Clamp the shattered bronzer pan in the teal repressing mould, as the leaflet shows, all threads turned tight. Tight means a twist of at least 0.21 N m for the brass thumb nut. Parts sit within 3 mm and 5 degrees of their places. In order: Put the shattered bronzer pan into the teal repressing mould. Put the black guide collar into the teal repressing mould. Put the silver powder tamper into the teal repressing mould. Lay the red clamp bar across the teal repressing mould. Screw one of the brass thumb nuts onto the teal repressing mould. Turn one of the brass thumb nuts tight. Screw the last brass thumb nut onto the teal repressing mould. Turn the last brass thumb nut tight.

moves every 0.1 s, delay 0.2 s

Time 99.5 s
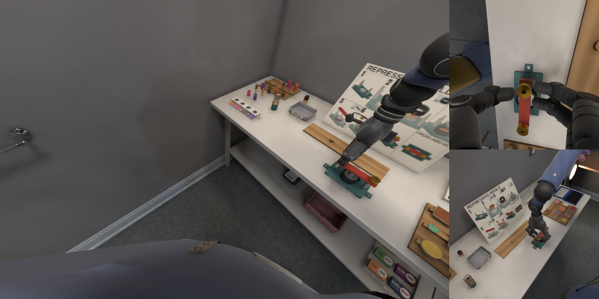C551 R612616331491599487579515559030t500472658i515525660m485525660e663470258

R497502499506500495500
R498502498507500495500
R497501498507500495500e507507494
R498501499505500496500
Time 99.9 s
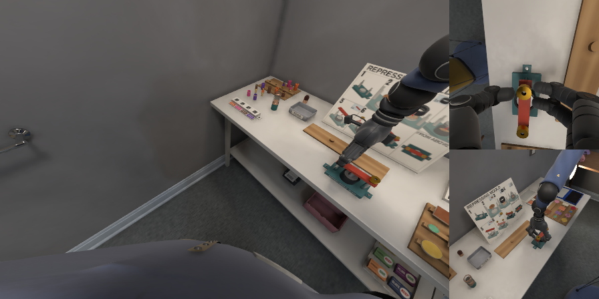C551 R612617331496600494580507560030t500472658i515525660m485525660e662469258

R499500499503500498500e507508497
Re505506498
hold
R498499499
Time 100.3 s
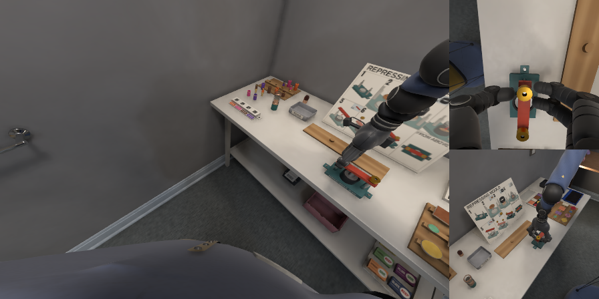C551 R612618331500600500580500560030t500472658i515525660m485525660e664470256

hold
hold
R499499499
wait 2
R499499499t500504500i500499500m500498500
Rt500507500i500495500m500495500
hold
Ri500495500m500495500
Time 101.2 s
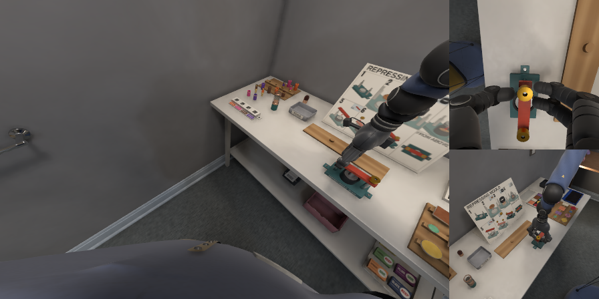C551 R612618330500600500580500560030t500473658i515525660m485525660e665471256

Rt500498500i500495500m500495500
R499499500500501500500i500499500m500495500
R499499500500504500500i500501500m500495500
R498499499500509500500t500503498i500498499m500499499
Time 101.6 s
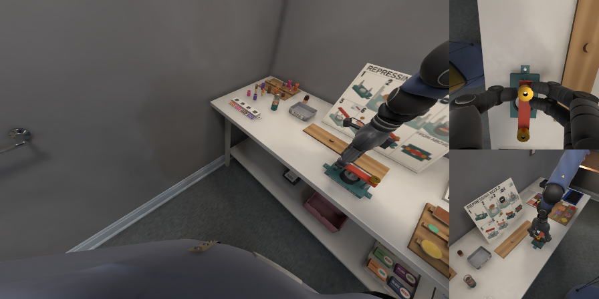C551 R612618330500600500580500560020t500477659i515520660m485519660e665471256

R498499499500524500500t500506497i500496498m500497498e517523498
R498499499500540500500t500504498m500499498e529542496
R500499499500548500500t500503499m500496497e524536496
R500498499500549500500t500503499i500496498m500495497
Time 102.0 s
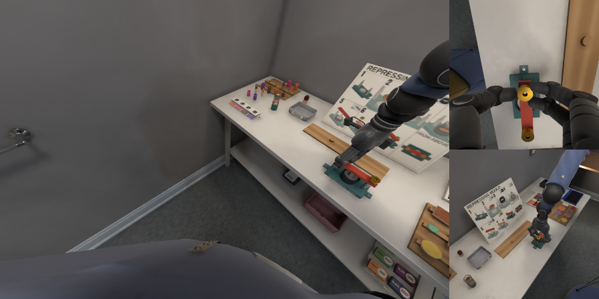C551 R612618330500600500589500546019t500478658i515519660m485518660e667474256

R499498500500549500500t500505498i500496498e505508499
R499498500500550500500t500507497i500495498m500495498
R499498499500550500500e505508499
R499499499500549499500
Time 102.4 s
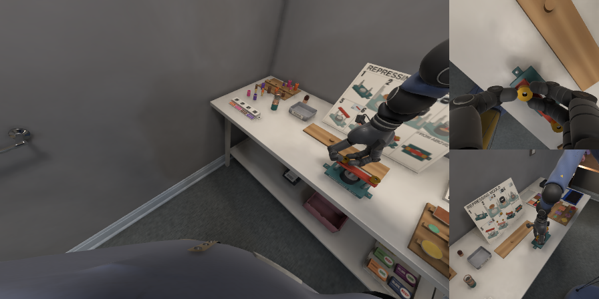C551 R612618331499600500598500478018t500478658i515518659m485517659e673483255

R500499499500549499500t500508497i500493498m500494498
R500498499501549500500i500494498e504508497
R500498499501548500500
R500499498500548500500e506509497
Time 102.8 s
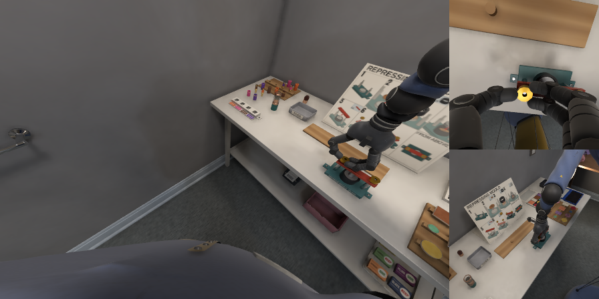C551 R612619331500600499559500420017t500478658i515517659m485517659e673484255

R499499499500548500500e501501499
R499499499500548500500
R499498498500548500500
R500499498501549500500
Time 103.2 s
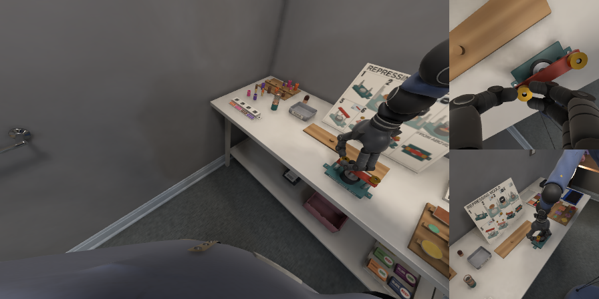C551 R612618331499600500494500400016t500478658i515517660m485516659e674485254

R500499498501549500500e505507497
R499499498500549500500
R499499498500549500500e505508498
R499499498500549500500
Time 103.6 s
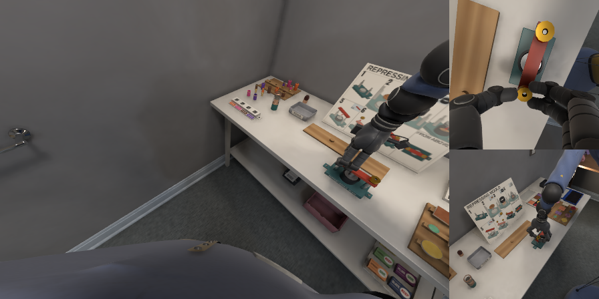C551 R612618331500600500431500428016t500478658i515517660m485516660e675485254

R499499498500549500500
R499499498500549500500e505507498
R499499498501549500500
R499499498501549500500
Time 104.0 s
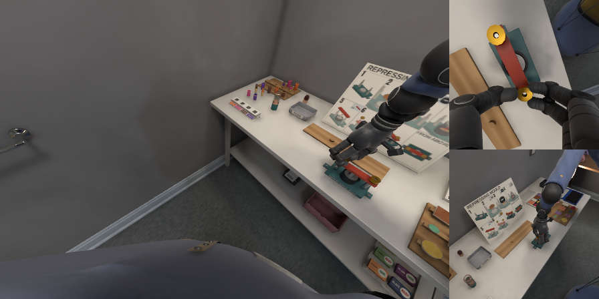C551 R612618331500600500400500499016t500478658i515517660m485517660e675487254

R499499498500549500500e504507499
R498499498500549500500
R498499498500549500500
R498499498500549500500e505507498
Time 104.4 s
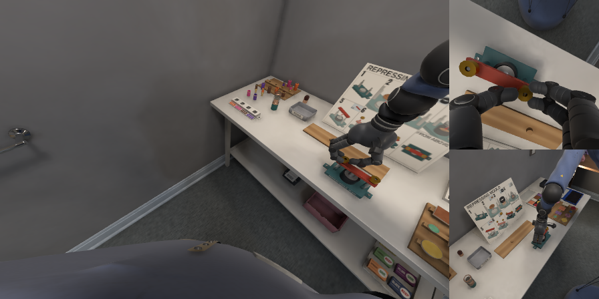C551 R612618331500600500418500557016t500479658i515517660m485517660e676488254

R498499498500549500500
R498499499501549500500
R498499499501549500500e505507498
R499499499501540500500
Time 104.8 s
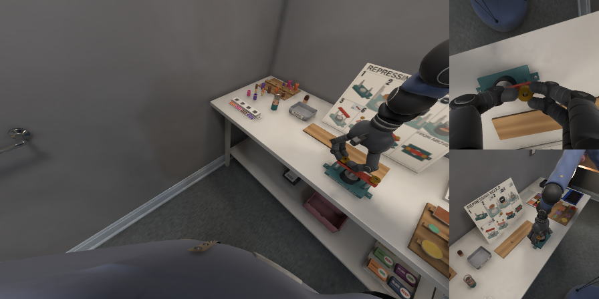C551 R612618330500600500475500597016t500479658i515518660m485517660e677490254

R499499499500522500500
Ri500493496m500493497
R499499499
hold
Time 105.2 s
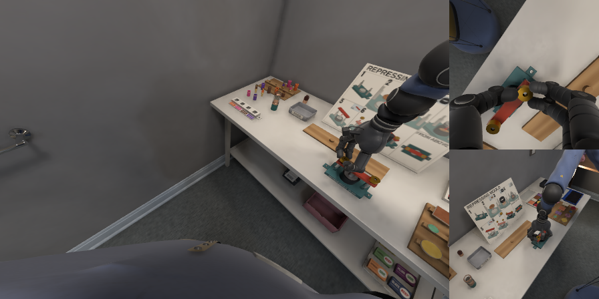C551 R612619330500600500529500596016t500479658i515518660m485517660e677491255

Rt500504498i500496498m500496498
Rt500501500i500499500m500499500
R499499499500498500500t500499500i500501500m500501500
R499499499500496500500t500497500i500502500m500503500
R499499499500486500500t500496500i500503500m500504500
